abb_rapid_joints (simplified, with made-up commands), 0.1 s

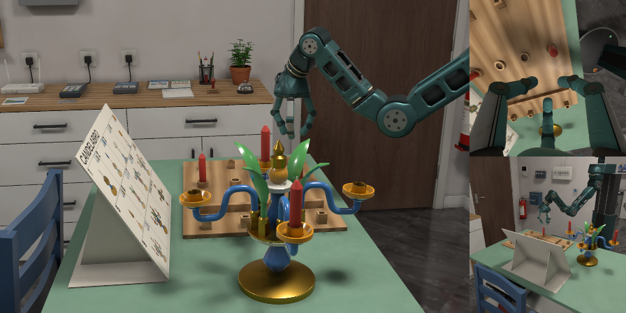R joints 1 42 94 -13 -101 -165, 596 -33 174, -4 2 -100, -92 38 5, 40, tips 0 -28 152, 24 14 153, -25 14 152. Torso joints 716. Base. Camera 276 1297 571, 32 -89 -32, -94 -34 -1
MoveAbsJ [1.4,42.3,94.4,-12.6,-100.9,-165.1], v10, fine, tool0;
g_MoveTo 40.0;
Set_thumb [0.0,-27.9,152.3];
Set_index [24.4,14.1,152.7];
Set_middle [-25.0,14.4,152.0];
Set_torso [716.4];
Set_base [0.0,0.0,0.0];

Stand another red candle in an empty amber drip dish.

MoveAbsJ [5.2,37.5,96.5,-12.0,-96.3,-166.0], v300, fine, tool0;
g_MoveTo 40.1;
Set_thumb [0.0,-27.5,152.4];
Set_index [24.7,13.7,152.7];
Set_middle [-24.3,14.2,151.6];
Set_base [-0.2,0.0,0.0];
